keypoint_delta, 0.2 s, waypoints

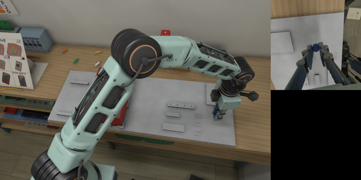R 269 774 392, 1 100 0, -1 0 -100, 18. Base. Camera 862, -7 82 57, 100 9 0

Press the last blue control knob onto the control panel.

R457486527499499490499499507 B500500500
